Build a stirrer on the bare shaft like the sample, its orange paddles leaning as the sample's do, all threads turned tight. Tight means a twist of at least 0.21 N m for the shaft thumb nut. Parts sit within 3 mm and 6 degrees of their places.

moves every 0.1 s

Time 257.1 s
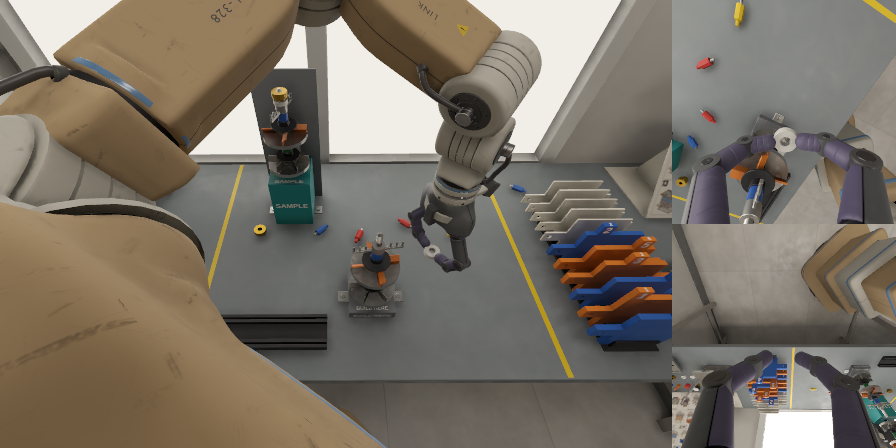C550 R609577229501597526400500505024t500479646i500520647e611515159 L536614327501600500545500411019t500520629i500484630e491518338 E548550

L471442497500524501500
L464451497500524501500
L457467498499522501500
L455484499499519501500
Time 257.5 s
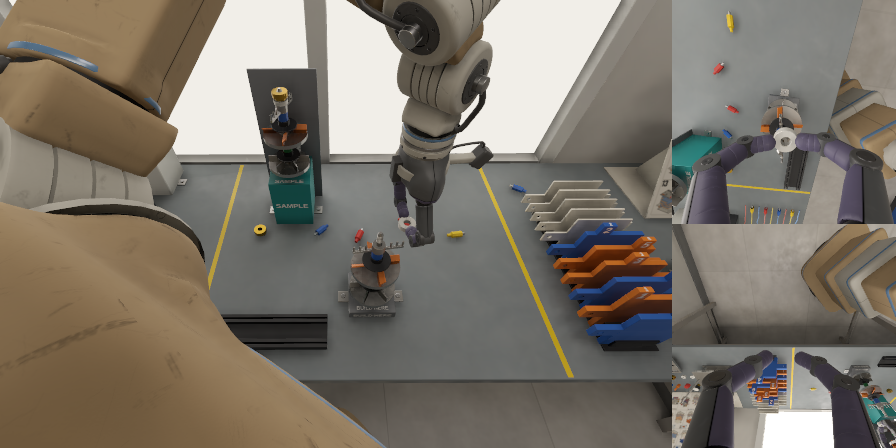C550 R609577229501597526400500505024t500479646i500520647e611515159 L524598326501600501517500401019t500520629i500484630e475503340 E548550

L456499500499516501500
L467506500500512501500
L483504500500506501500
hold
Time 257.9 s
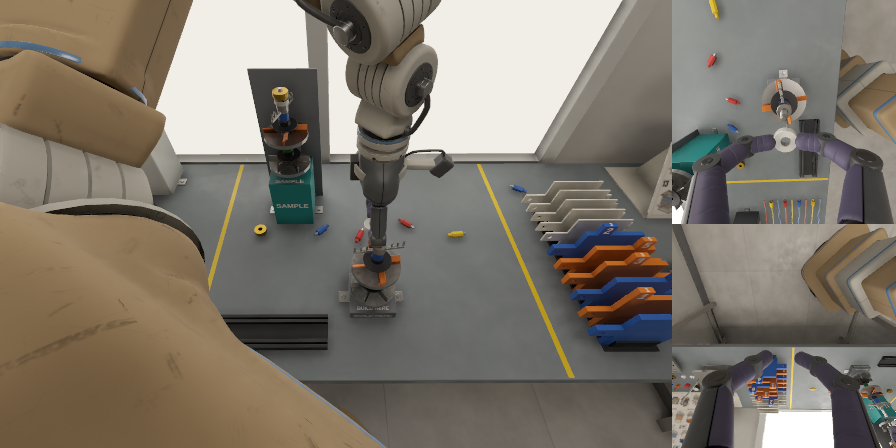C550 R610577229501597526400500505024t500479646i500520647e611515159 L511598326501600500499500400019t500520629i500484630e465503343 E548550

hold
hold
hold
hold
hold
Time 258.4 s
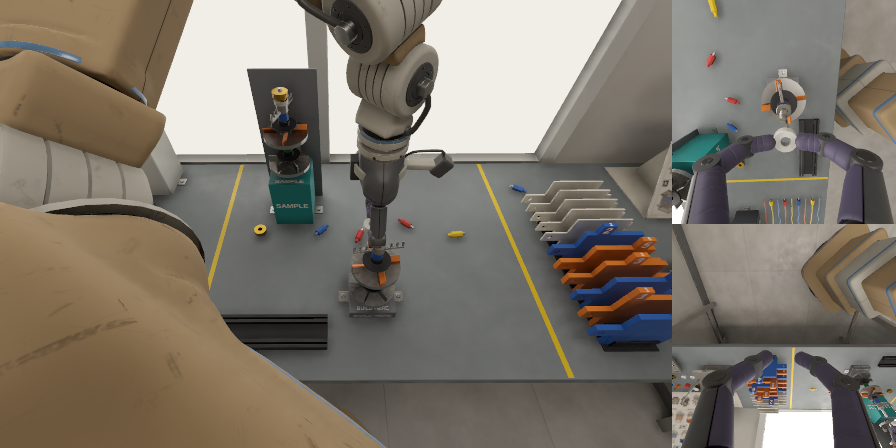C550 R610577229501597526400500505024t500479646i500520647e611515159 L511598326500600500500500400019t500520629i500484630e465503343 E548550

L506506500
L512512501
L510516501
L503518500
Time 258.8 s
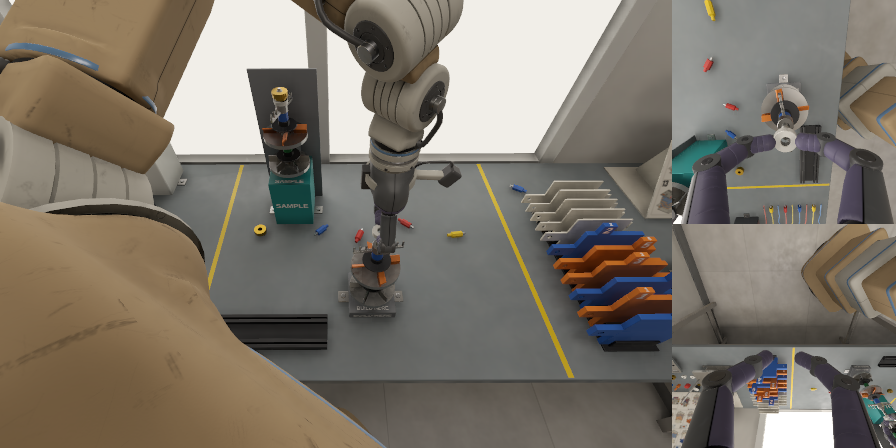C550 R610577229501597526400500505024t500479646i500520647e611515159 L515604327500600500500500400019t500520629i500484630e470506343 E548550

L499518499
L498515499
L498508500
hold
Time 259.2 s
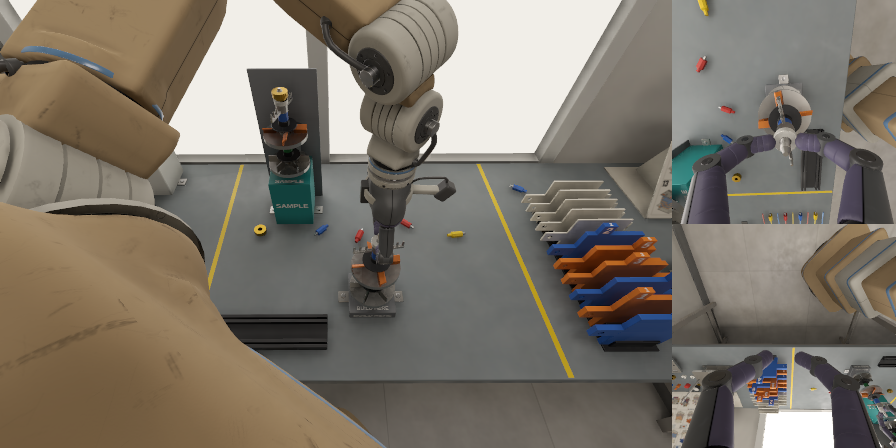C550 R610577229501597526400500505024t500479646i500520647e611515159 L515609327500600500500500400019t500520629i500484630e472510345 E548550

hold
hold
Lt500497499i500506498
L499498500t500500499i500501500
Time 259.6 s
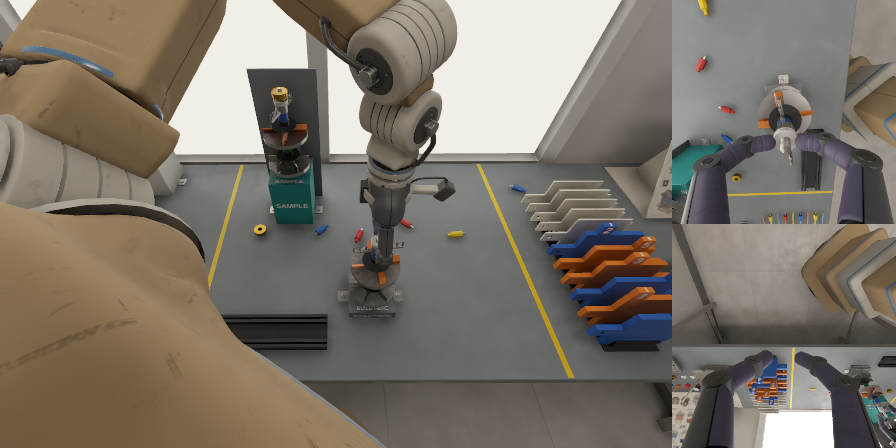C550 R610577229501597526400500505024t500479646i500520647e611515159 L514609327500600500500500400020t500520630i500484630e472510345 E548550

Lt500502500i500498500
L499498500t500504500i500496500
L499497499t500509501i500489500
L500496499t500509500
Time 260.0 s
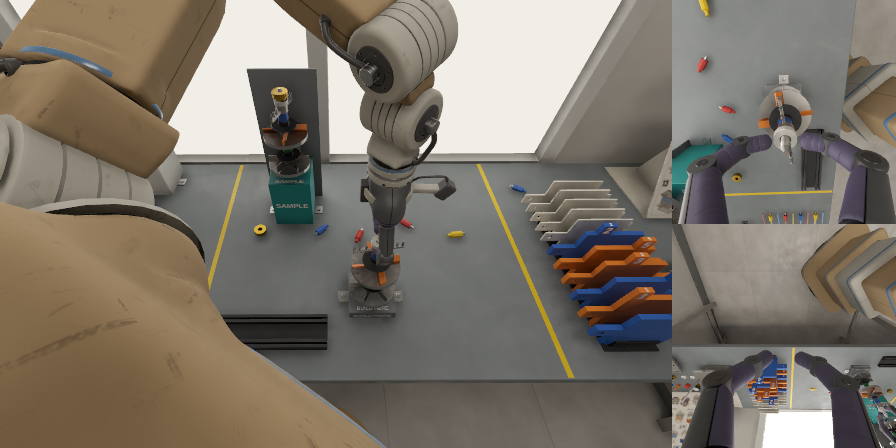C550 R610577229501597526400500505024t500479646i500520647e611515159 L515609327500600500500500400032t500526630i500477630e472510345 E548550

L508489499t500504500i500493500
L516483499500499501500
L522492497500496509500
L523508494499492517500
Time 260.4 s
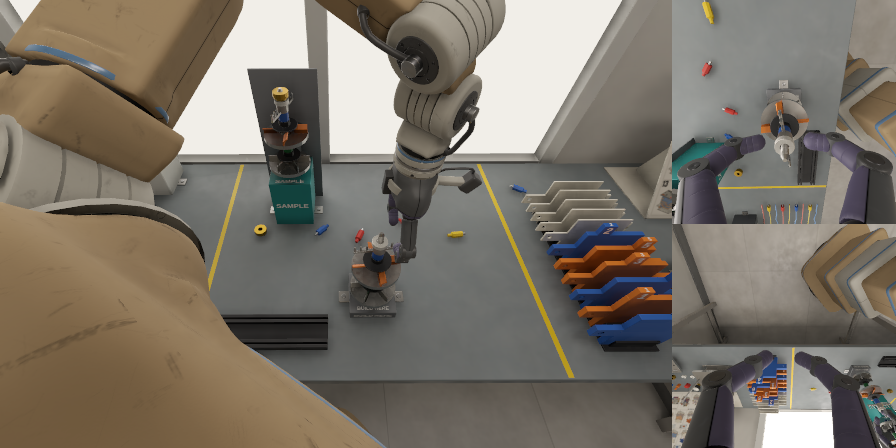C550 R610577229502597526400500505024t500479646i500520647e612515159 L522606326492600500503500400039t500528630i500473630e479508341 E548550

L516519494499493514500
L506520496
L498513497
L496505496
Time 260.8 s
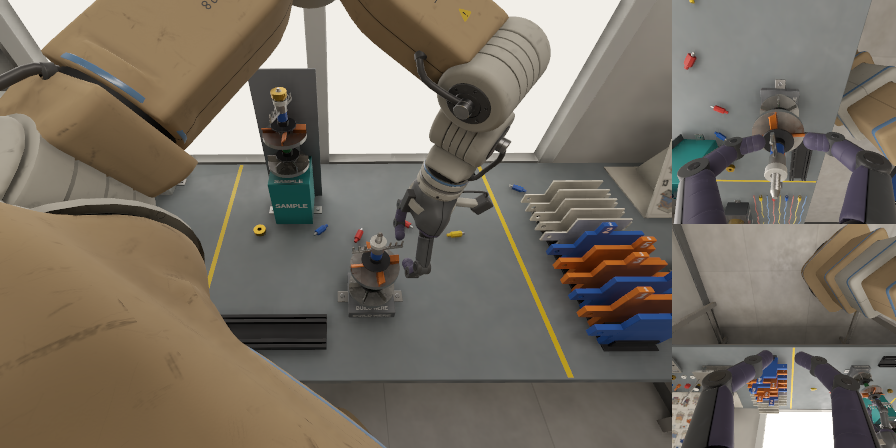C550 R609577229501597526400500505024t500479646i500520647e611515159 L524612324483599498508500400039t500528630i500473630e490513337 E548550

L498500494
L500499494
hold
hold
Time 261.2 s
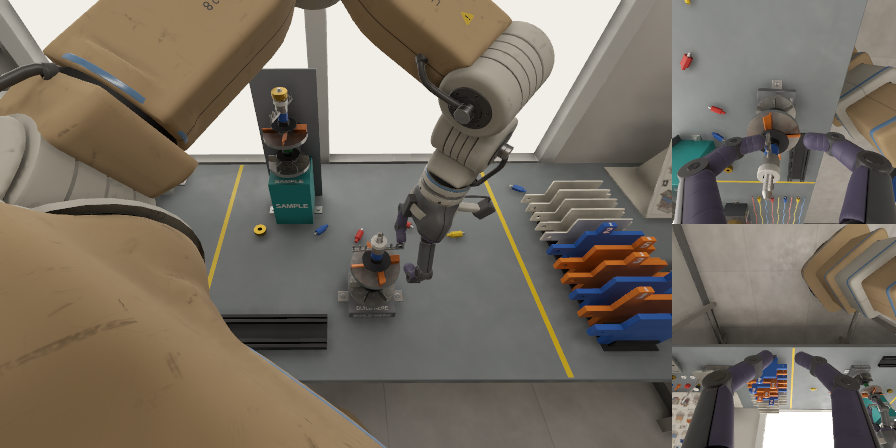C550 R609577229501597526400500505024t500479646i500520647e611515159 L524613323483599499508500400039t500528630i500473630e491514337 E548550

L498499500500500500500
hold
L498497500
L499491501
L499483503
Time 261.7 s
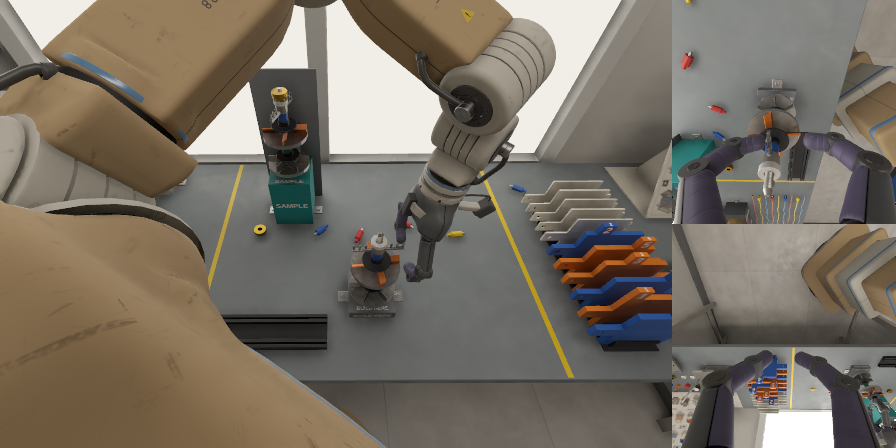C550 R609577229501597526400500505024t500479646i500520647e611515159 L524611323483599499508500400039t500528630i500473630e491513336 E548550

L498476503e495483494
L498474501
L498483499
hold
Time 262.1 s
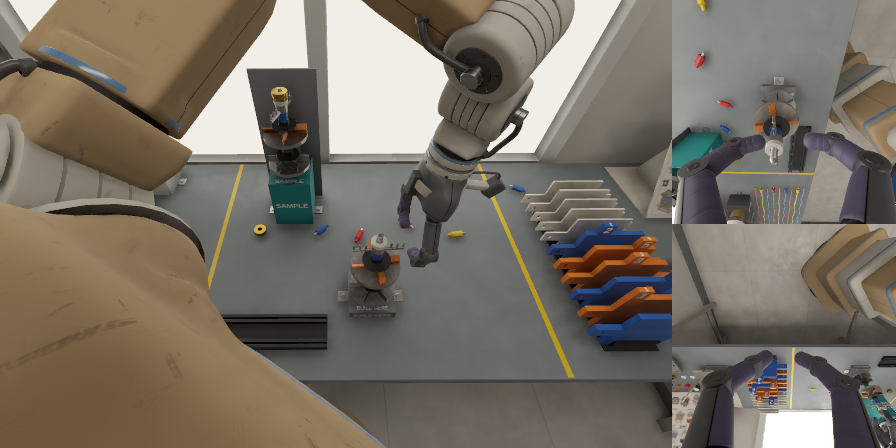C550 R609577229501597526400500505024t500479646i500520647e611515159 L524603323483599499508500400039t500528630i500473630e488506335 E548550

hold
L499499501
hold
Lt500500501
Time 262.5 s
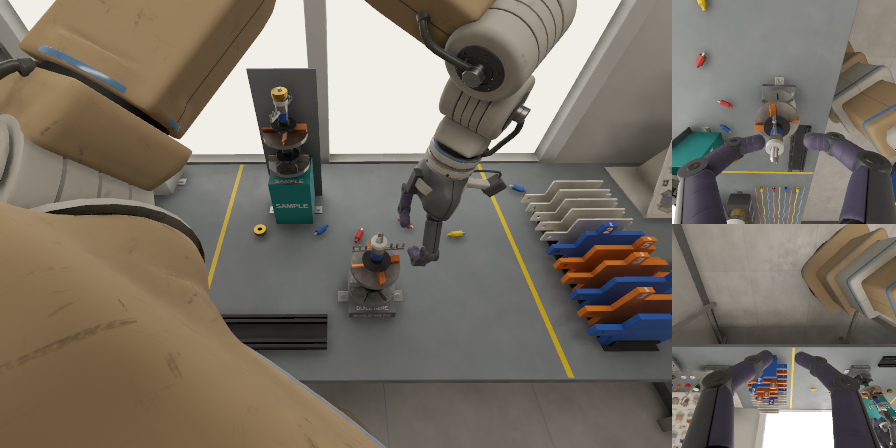C550 R609577229501597526400500505024t500479646i500520647e611515159 L524602324483599499508500400039t500528630i500473630e488506334 E548550

Lt500505506i500494506
Lt500519514i500480514
Lt500535516i500464516
Lt500536511i500461510
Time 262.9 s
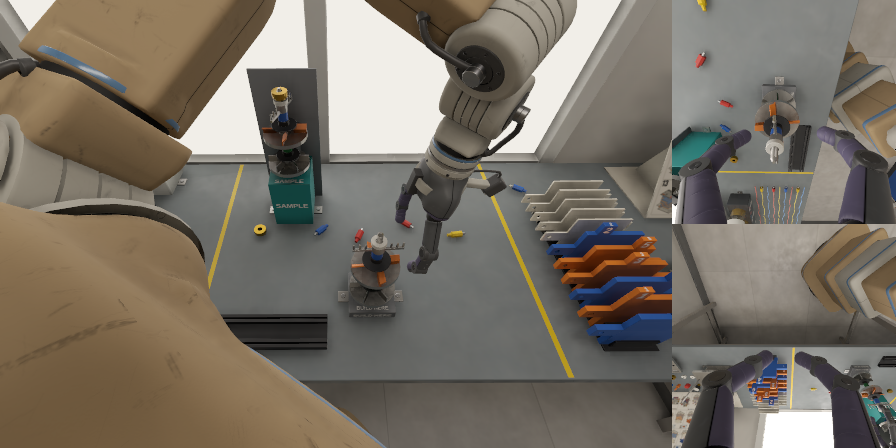C550 R609577229501597526400500505024t500479646i500520647e611515159 L524602324483599499508500400090t500554646i500447646e488506334 E548550

Lt500525503
Lt500514499i500486500
hold
hold
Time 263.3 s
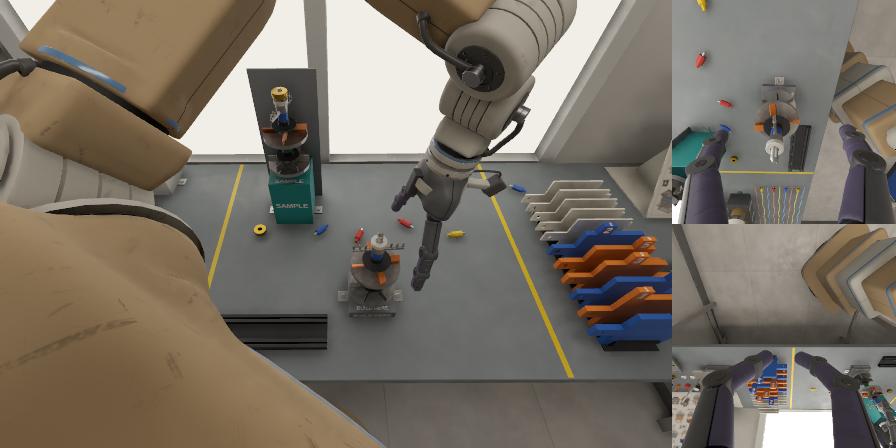C550 R609577229501597526400500505024t500479646i500520647e611515159 L524602324483599499508500400126t500574646i500426647e488506334 E548550

L487490500500494501500t500496500i500506500
L474482501500486501500t500488500i500512500
L459484503499479501500t500488500
L448493504499474502500t500490499i500510499
